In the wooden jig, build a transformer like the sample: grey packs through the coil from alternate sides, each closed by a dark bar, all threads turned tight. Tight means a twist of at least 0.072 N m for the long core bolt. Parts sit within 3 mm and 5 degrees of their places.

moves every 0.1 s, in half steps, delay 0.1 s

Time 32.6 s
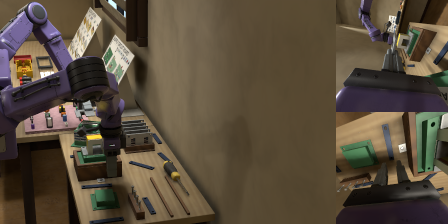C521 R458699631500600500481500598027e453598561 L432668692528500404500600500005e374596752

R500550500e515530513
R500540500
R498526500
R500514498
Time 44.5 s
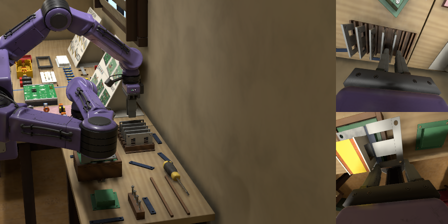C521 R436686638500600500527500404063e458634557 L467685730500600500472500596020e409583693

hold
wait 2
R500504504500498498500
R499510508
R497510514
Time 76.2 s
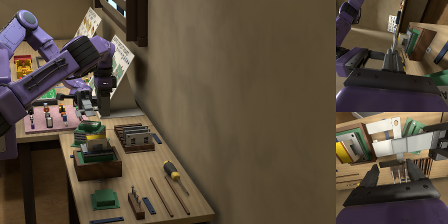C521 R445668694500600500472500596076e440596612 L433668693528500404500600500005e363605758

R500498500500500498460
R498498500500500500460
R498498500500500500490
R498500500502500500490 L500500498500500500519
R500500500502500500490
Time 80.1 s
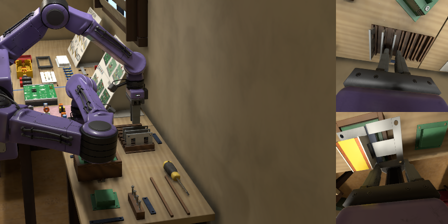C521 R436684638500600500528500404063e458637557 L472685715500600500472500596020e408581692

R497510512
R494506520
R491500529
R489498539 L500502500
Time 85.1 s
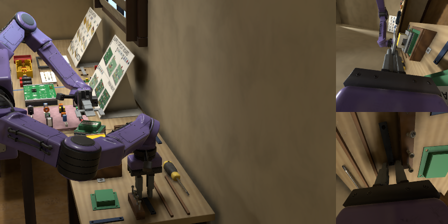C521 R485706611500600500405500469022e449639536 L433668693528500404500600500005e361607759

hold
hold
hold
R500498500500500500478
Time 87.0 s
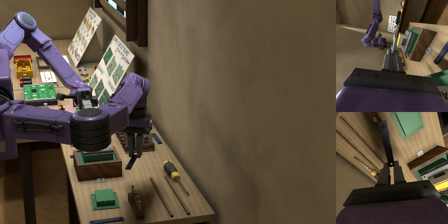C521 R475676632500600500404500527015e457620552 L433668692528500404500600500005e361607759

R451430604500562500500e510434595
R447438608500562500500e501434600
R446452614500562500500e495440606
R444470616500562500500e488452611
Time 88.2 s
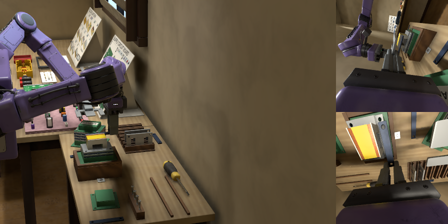C521 R456682670500600499471501596015e456610588 L433668693528500404500600500005e361607759

hold
hold
hold
hold
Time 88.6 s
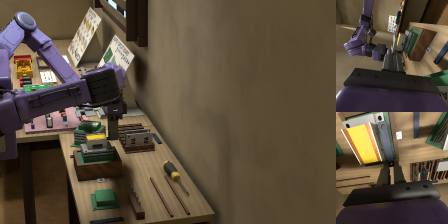C521 R456683670500600500472500596015e457610588 L433668693528500404500600500005e361607759

hold
R502506496
R503512494
R503514494
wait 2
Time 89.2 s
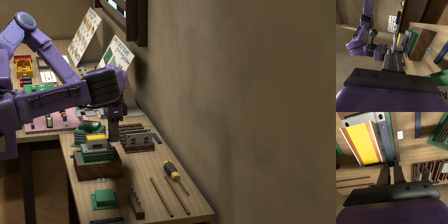C521 R456685669500600500472500596015e457611587 L433668693528500404500600500005e361607759

R500500500502500500511
hold
hold
hold
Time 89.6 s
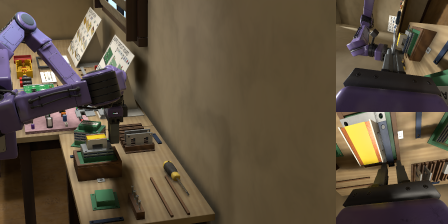C521 R456685669500600500472500596026e457611587 L433668693528500404500600500005e361607759

hold
hold
R518504498500500500540
R537510491500500500540
R541522471500500500534e508518477
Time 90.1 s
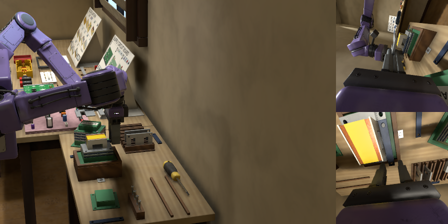C521 R459686669500600500472500596064e457612586 L432668693528500404500600500005e361607759

R528530456e509518461
R504524458e507510462
R482512470e504504476
R471502485
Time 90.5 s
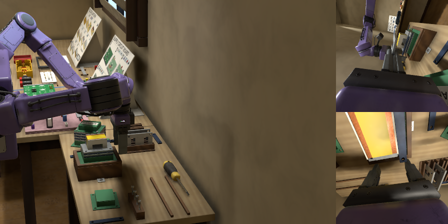C521 R461690662500600501472499596068e459614581 L433668692528500404500600500005e361607759

R475500492
R484500497
R492500497
hold
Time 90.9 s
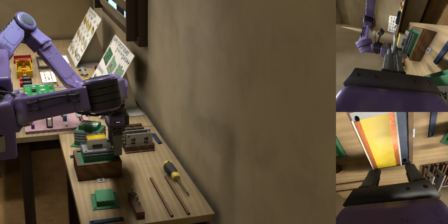C521 R458690661500600501472499596068e459613580 L433668693528500404500600500005e361607759

hold
R504472500
R508444505498500500508
R507406513e490458505
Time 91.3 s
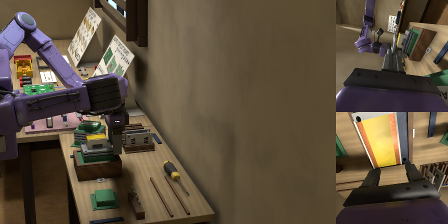C521 R458686661500600500472500596068e458611579 L433668693528500404500600500005e361607759

R500388526
R488382547500500500500
R476390566e473450560
R462410587
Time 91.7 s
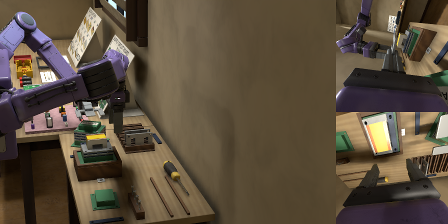C521 R457667668500600500472500596076e454602585 L433668692528500404500600500005e361607759

R453430602
R448454612e455484609
R446478612e453502608
R459512585e467520581
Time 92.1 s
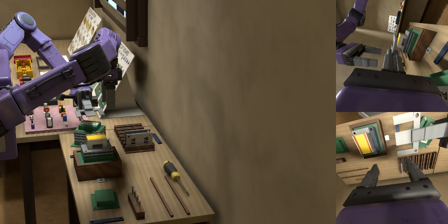C521 R448657687500600499472501596076e447598603 L433668693528500404500600500005e361607759

R474534550
R490534521
hold
R500506500
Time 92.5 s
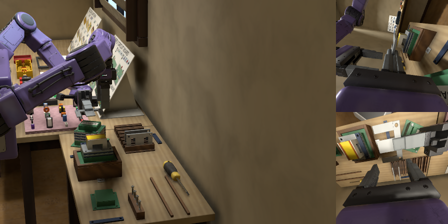C521 R445662694500600500472500596076e444601610 L433668693528500404500600500005e361607759

hold
hold
hold
hold
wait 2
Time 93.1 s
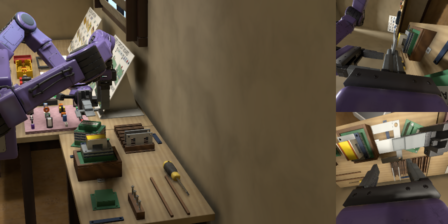C521 R445662693500600500472500596076e444601610 L433668693528500404500600500005e361607759

R500518500
R500536502
R500540502
R500530502
R500514500
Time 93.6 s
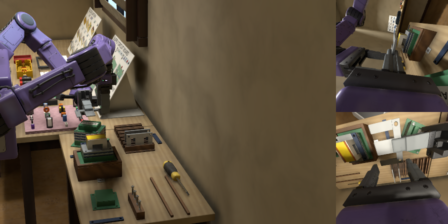C521 R445667694500600500472500596076e445604610 L433668693528500404500600500005e361607759

hold
hold
hold
R500500500500500500460
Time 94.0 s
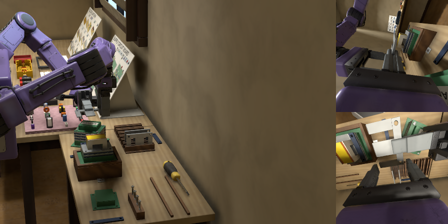C521 R445668694500600500472500596076e445604610 L433668693528500404500600500005e361607759

R500500500500500500460
R498500500500500500460
R498500500500500500490
R498500500500500500490 L500498500500500500519
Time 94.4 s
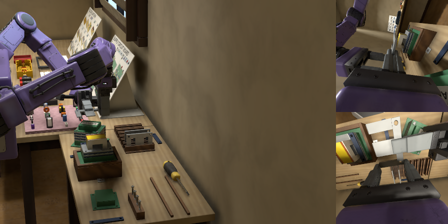C521 R445668694500600500472500596063e445604610 L433668693528500404500600500005e361607759

R500500500500500500490
hold
R500498498
hold
hold
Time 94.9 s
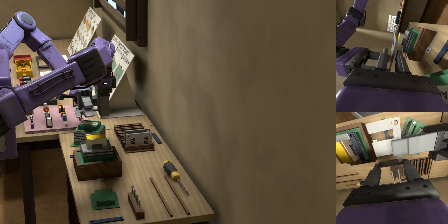C521 R445668694500600500472500596063e445604610 L433668693528500404500600500024e361607759

hold
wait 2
R506508476e516504477 L492500521
R512520449e530506452 L486500547502500500500
R521540420e543508425 L485500563516500503500
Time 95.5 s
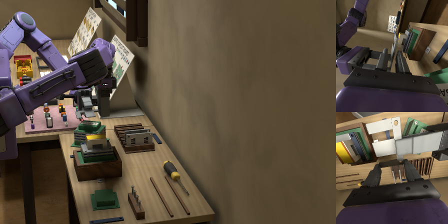C521 R446670690500600500472500596063e447604607 L432668696528500404500600500024e359607759

R522556408e543516417 L491500561533502509500
R519562419 L502496546555502515500
R513558443 L512492529571500520500
R507538468 L519488518580500523500e528348402
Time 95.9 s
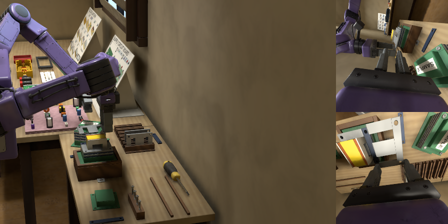C521 R450680677500600500472500596063e454607595 L431667705526529408492596527024e357592754

R501518486 L521488514582500523500e537352379
R500504496 L521486512582500523500
L521484510582500521500
L521482512582500521500
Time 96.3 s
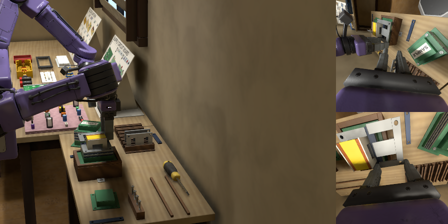C521 R450683675500600500472500596063e454608594 L435665707519572434480569569024e364568731

L521480514582500521500
L521478516582500523500
L519478516578500523500
L517480513567500518500
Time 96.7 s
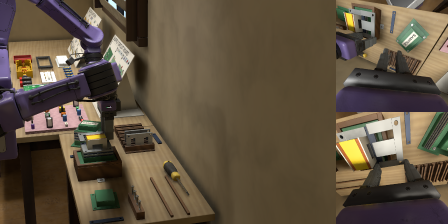C521 R450683675500600500472500596063e454608594 L438661710507597477473524593024e372558699

L513484509551500514500
L507490507531500509500
L502494504
hold
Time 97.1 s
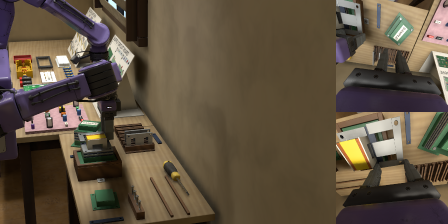C521 R450683675500600500472500596063e454608594 L440659711500600500472500596024e375559684

hold
hold
R502504496
R505508492 L500500500
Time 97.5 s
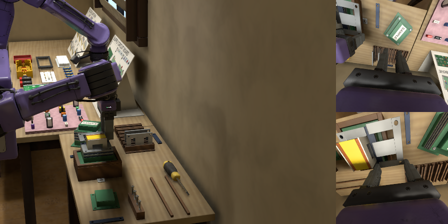C521 R450683675500600500472500596063e454608594 L440659712500600500472500596024e375559684

R505508486
R506504480
R507500470
R509498463
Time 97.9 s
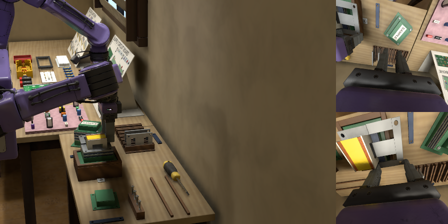C521 R451684672500600500472500596063e455608591 L440659712500600500472500596024e375559684

R512498453e510500455
R514498449
R512500457
R509500471
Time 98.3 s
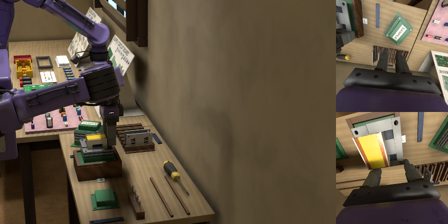C521 R454684664500600500472500596063e457608582 L440659712500600500472500596024e375559684

hold
hold
hold
R500498500500500500510
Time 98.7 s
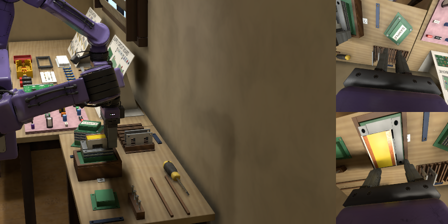C521 R454684662500600500472500596063e457607581 L440659712500600500472500596024e375559684

R500498500500500500509
hold
hold
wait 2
R504476500 L522510496500500500496e524508496
